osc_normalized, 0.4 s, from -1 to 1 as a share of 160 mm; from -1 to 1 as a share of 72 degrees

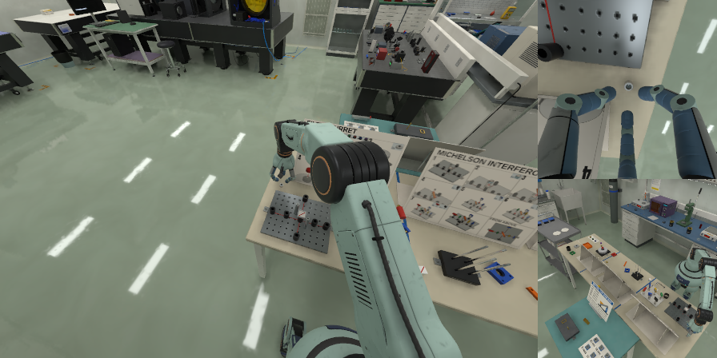R 551 345 67, 0 -1 -100, 38 92 -1, 35, tips 0 -26 147, 22 12 146, -22 12 146. Base. Camera 42 235 699, 59 20 -78, 33 -95 0

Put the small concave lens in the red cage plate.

[0.043, 0.032, -0.063, 0.000, 0.000, 0.000, 0.51, 0.000, 0.000, 0.000, 0.000, 0.000, 0.000, 0.000, 0.000, 0.000, 0.000, 0.000, 0.000]
